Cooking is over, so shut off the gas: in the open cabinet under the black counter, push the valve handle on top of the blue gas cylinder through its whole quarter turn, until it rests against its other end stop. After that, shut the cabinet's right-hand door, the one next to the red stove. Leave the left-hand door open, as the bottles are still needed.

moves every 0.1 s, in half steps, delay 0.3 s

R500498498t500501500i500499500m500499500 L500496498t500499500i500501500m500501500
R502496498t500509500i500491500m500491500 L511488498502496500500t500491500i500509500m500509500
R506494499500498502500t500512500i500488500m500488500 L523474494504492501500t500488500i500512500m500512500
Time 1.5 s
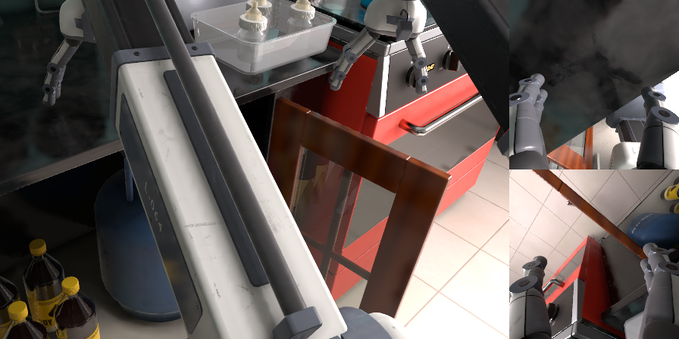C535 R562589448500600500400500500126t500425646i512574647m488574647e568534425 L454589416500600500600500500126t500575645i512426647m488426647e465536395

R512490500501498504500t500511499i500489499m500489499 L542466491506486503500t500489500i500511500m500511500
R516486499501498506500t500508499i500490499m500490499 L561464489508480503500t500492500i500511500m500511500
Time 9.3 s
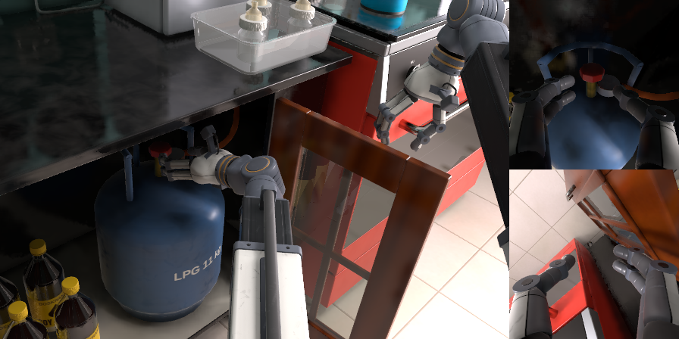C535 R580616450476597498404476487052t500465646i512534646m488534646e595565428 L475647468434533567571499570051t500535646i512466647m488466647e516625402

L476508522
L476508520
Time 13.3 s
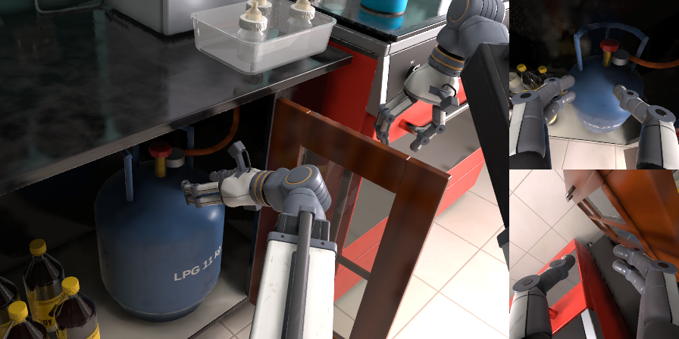C535 R579616449476597498404476487052t500465646i512534646m488534646e594565427 L492644441431544557565504576051t500534646i512466647m488466647e530617382

R465500445506490503500 L513402439482500489500t500520500i500480500m500480500
R451500432509484504500 L503402438482500487500t500521500i500475500m500475500
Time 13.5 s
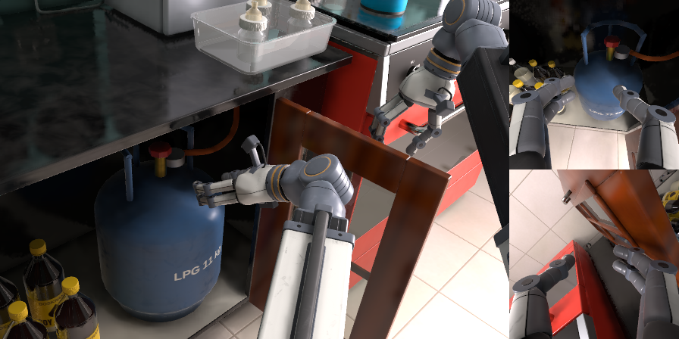C535 R576617446476597498404476487052t500465646i512534646m488534646e592566423 L497637433432550553565507576051t500535646i512466647m488466647e534609377

R440502426511480506500 L493402436484502487500t500519499i500481499m500481499
R428502428513480506500 L479404437486506487500i500489499m500489499
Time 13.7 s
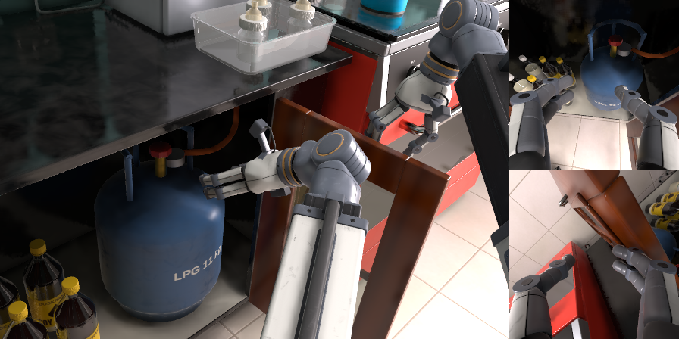C535 R573617441475597499404475486051t500465646i512533646m488534646e590566418 L500627427434557549564509576060t500539646i512462647m488462647e535598373

R421500435515480507500 L464408441488508488500
R413500441517482507500 L447412446488510488500t500502500
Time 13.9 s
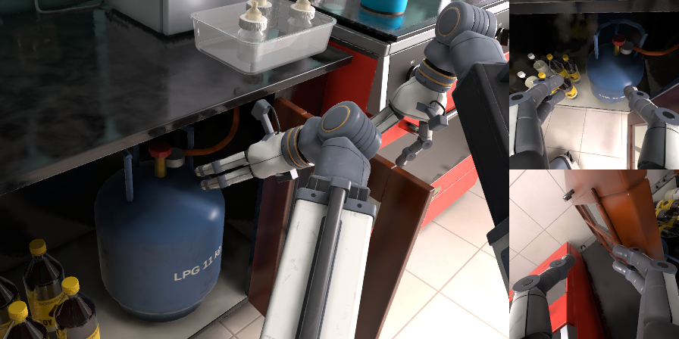C535 R569617435474597501405475480051t500465646i512533646m488534646e587567411 L500618420437563546565511575089t500553646i512447648m488447648e534588370

R409500451519482508500 L433416453490510488500
R403500462521482508500 L419426465492512486500
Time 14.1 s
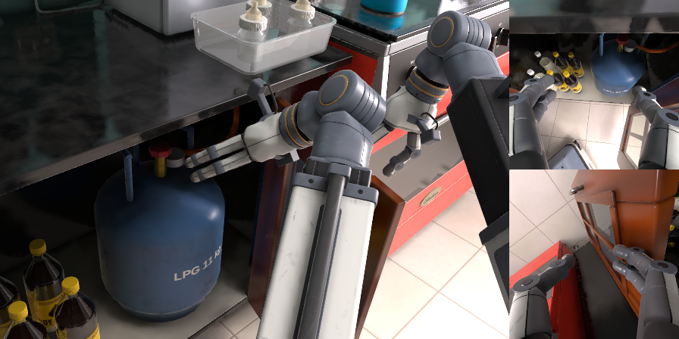C535 R561618427472596503408474471052t500465646i512534646m488534646e582569402 L499608414441568544567511573108t500563645i512438647m488438647e531578366

R401500472523484508500 L411436474492512486500
R400502482523484508500 L408454479494512489500
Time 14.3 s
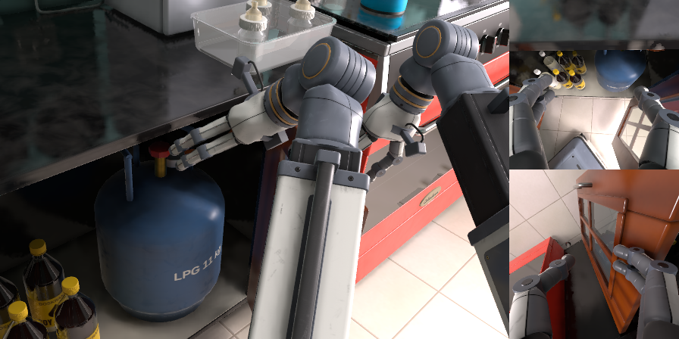C535 R552618421469595507411474464051t500465646i512534646m488533646e576570394 L494599408446573543571511570111t500564645i512436647m488436647e524569362

R402504492525484507500 L413468484496512491500
R406506503525486507500 L429484487498510491500
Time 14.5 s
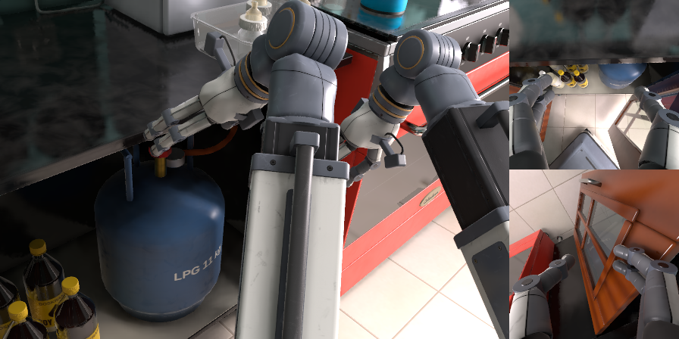C535 R542618417466593512414475456052t500465646i512534646m488534646e569571387 L486591404452576543574509566111t500565645i512436647m488436647e516561359

R413506510525488507500 L449490489497508493500
R422506516526490505500 L473496493
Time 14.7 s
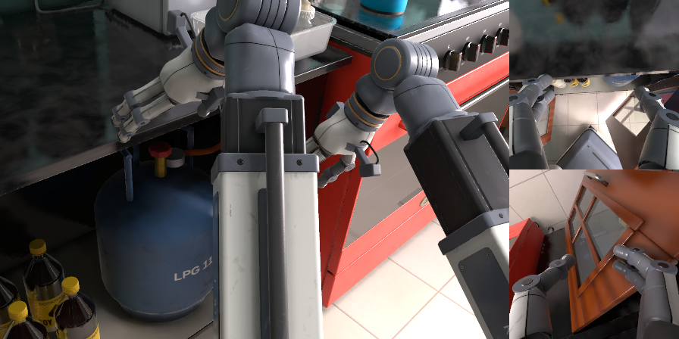C535 R531618415463591518417477449052t500465646i512534646m488534646e562573382 L476586402458580543578507563111t500565645i512436647m488436647e505555358

R429506520524492504500
R437506523522492504500
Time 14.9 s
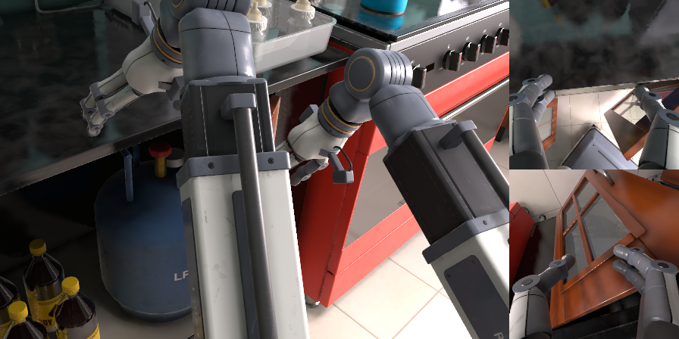C535 R520619415460588524421480442052t500465646i512534646m488534646e555575380 L468584400462582544580505559111t500565645i512436647m488436647e497552357

R444506526520492504500
R453506526518494503500
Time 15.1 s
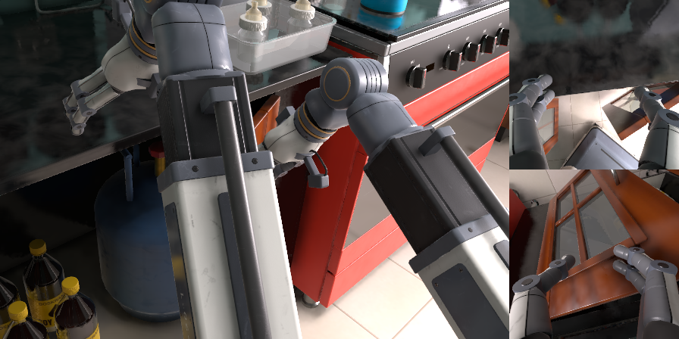C535 R512620417458585531423484438052t500465646i512534646m488534646e549577378 L465584400464583544582505558111t500565645i512436647m488436647e493551357

R459506525516496503500
R465502522516496501500
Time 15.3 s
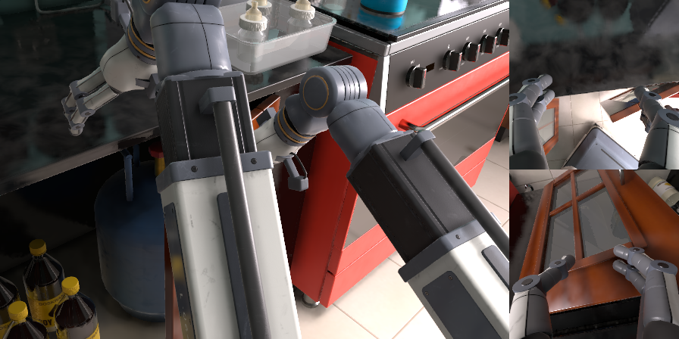C535 R505621420456582536425488435052t500465646i512534646m488534646e545579378 L465584400464583544581505558111t500565645i512436647m488436647e493551357

R472502519512496500500
R484500509508498501500
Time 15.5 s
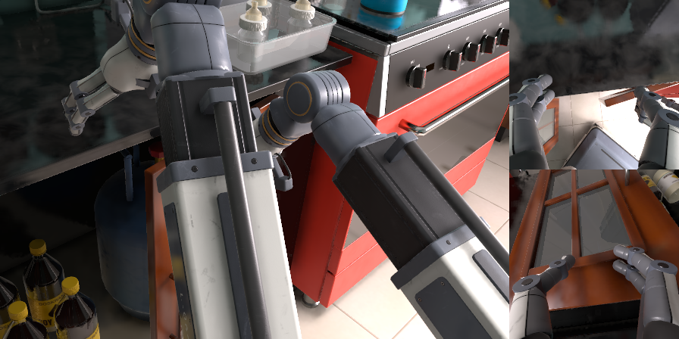C535 R499622423454580540427492432052t500465646i512534646m488534646e541581379 L465584400464582544581505558111t500565645i512436647m488436647e493551357

R495498503
hold
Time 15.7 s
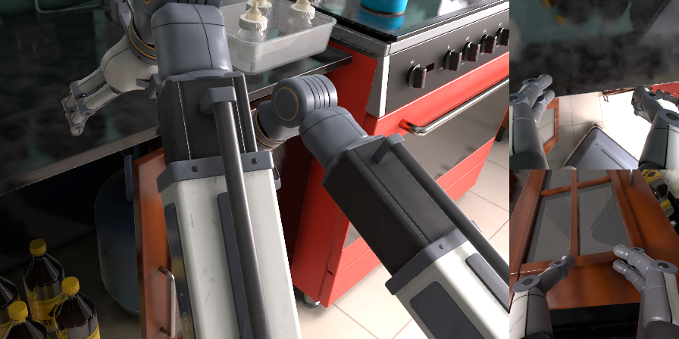C535 R495622425454577543428496431052t500465646i512534646m488534646e538582379 L465584400464582544581505558111t500565645i512436647m488436647e493551357

hold
R502498498
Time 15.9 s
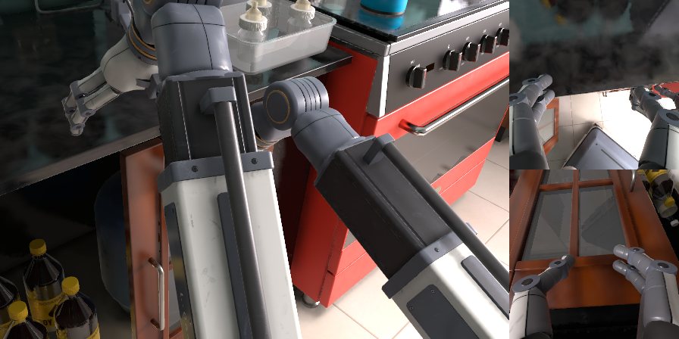C535 R493623427453576545429498430052t500465646i512534646m488534646e536583380 L465584400464582544581505558111t500565645i512436647m488436647e493551357

hold
R504498499
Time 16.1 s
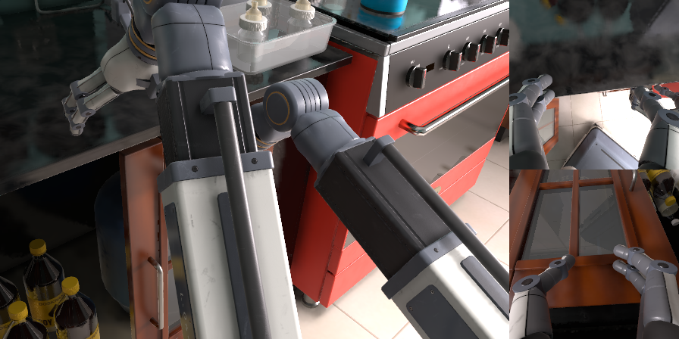C535 R493622427453575546429498430052t500465646i512534646m488534646e536584379 L465584400464582544581505558111t500565645i512436647m488436647e493551357

hold
hold
hold
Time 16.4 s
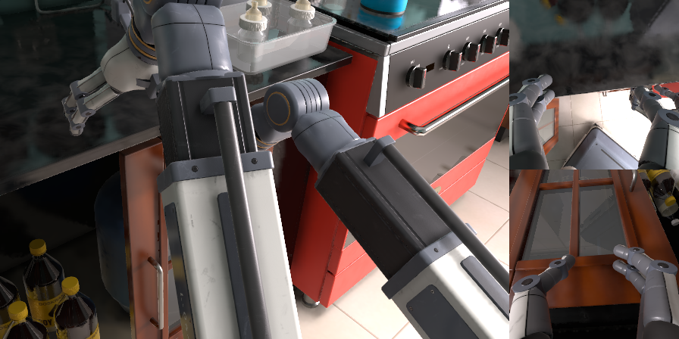C535 R493623427453575546429498430052t500465646i512534646m488534646e536584379 L465584400464582544581505558111t500565645i512436647m488436647e493551357

R514492488496500497500t500492500i500508500m500508500 Lt500508500i500492500m500492500
R529484477493500495500t500483500i500517500m500517500 Lt500508501i500490500m500490500
R543474465492500490500t500476500i500523500m500523500 Lt500507501m500492500
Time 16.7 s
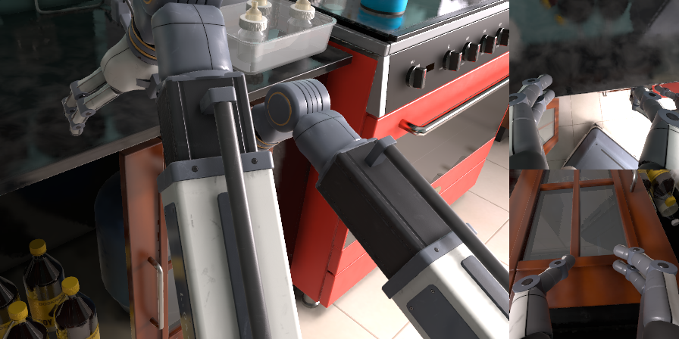C535 R494623427453575546429498430052t500465646i512534646m488534646e537584379 L465584400464582544581505558111t500565645i512436647m488436647e493551357

R550472458488500488500t500473499i500524500m500524500 L502498498t500504500
R553470455488498488500t500475500i500525500m500525500
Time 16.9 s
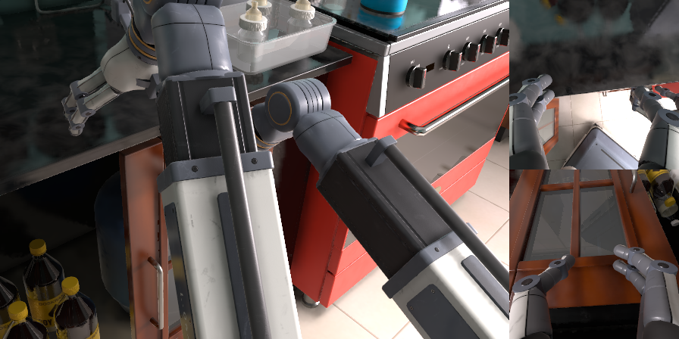C535 R495622426453576545429498430055t500464646i512536646m488536646e537583379 L465584400464582544581505558116t500567645i512434647m488434647e493551357

R550472458488498490500t500484500
R543478467489500492500
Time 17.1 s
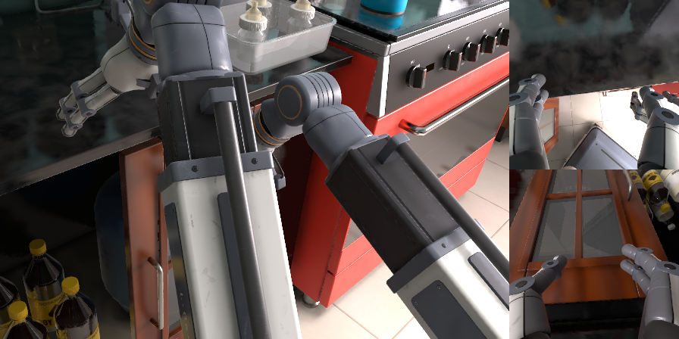C535 R499620423456579543429498430082t500450646i512549647m488549647e540580377 L465584400464582544581505558126t500573646i512427646m488427646e493551357

R531482475491500492500t500499499
R517490487
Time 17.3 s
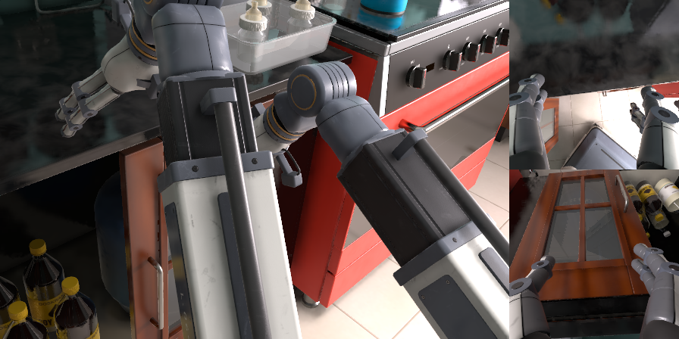C535 R504617418459583539429498430116t500432646i512565647m488565647e543576375 L465584400464582544581505558126t500575646i512426646m488426646e493551357

hold
Rt500499500
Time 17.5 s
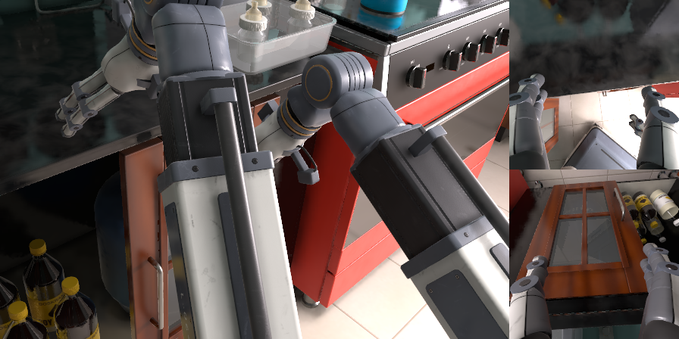C535 R509615414461585535429497430126t500425646i512574647m488574647e546573373 L465584400464582544581505558126t500575646i512426646m488426647e493551357

R500498498
hold
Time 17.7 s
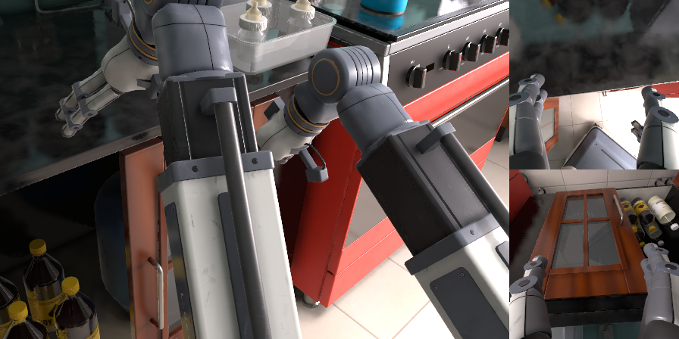C535 R511614412463587534429497430126t500426646i512574647m488574647e547571373 L465584400464582544581505558126t500575646i512426646m488426647e493551357

hold
R500498500
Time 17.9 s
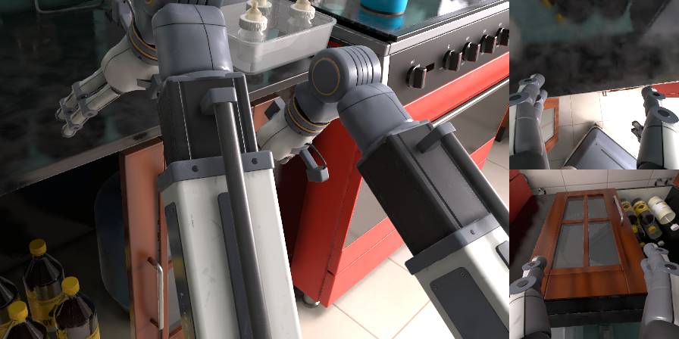C535 R511614412463587534429497430126t500425645i512574647m488574647e547571373 L465584400464582544581505558126t500575646i512426646m488426647e493551357

R498498500
hold
hold
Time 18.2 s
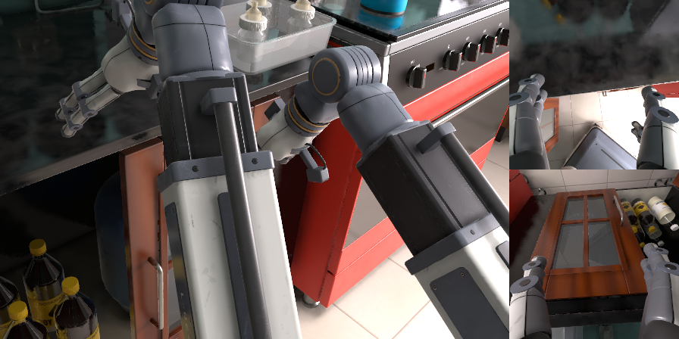C535 R511614412463587534429497430126t500425646i512574647m488574647e547571373 L465584400464582544581505558126t500575646i512426646m488426647e493551357

hold
hold
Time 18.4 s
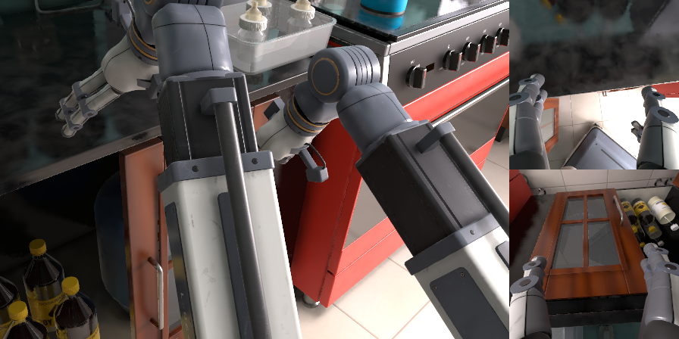C535 R511614412463587534429497430126t500425646i512574647m488574647e546571373 L465584400464582544581505558126t500575646i512426646m488426647e493551357

hold
hold
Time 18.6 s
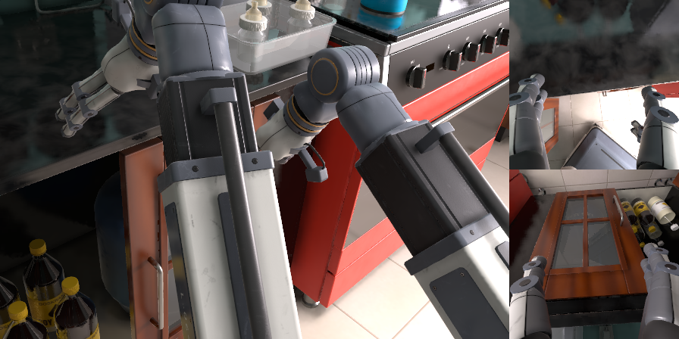C535 R511614412463587534429497430126t500425646i512574647m488574647e546571373 L465584400464582544581505558126t500575646i512426646m488426647e493551357

hold
hold
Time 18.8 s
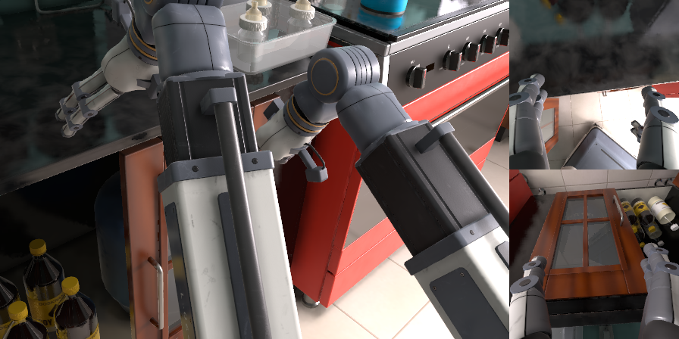C535 R511614412463587534429497430126t500425646i512574647m488574647e546571373 L465584400464582544581505558126t500575646i512426646m488426647e493551357

hold
hold
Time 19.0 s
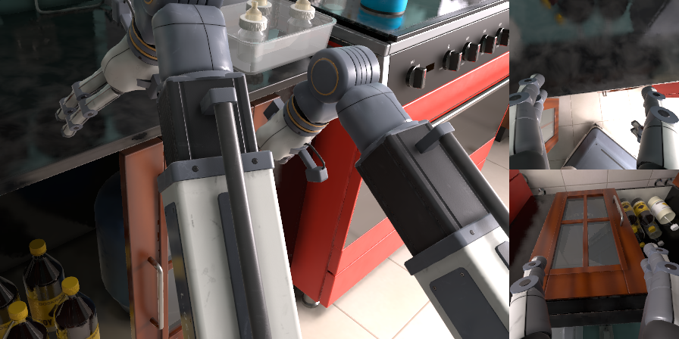C535 R511614412463587534429497430126t500425646i512574647m488574647e546571373 L465584400464582544581505558126t500575646i512426646m488426647e493551357

done
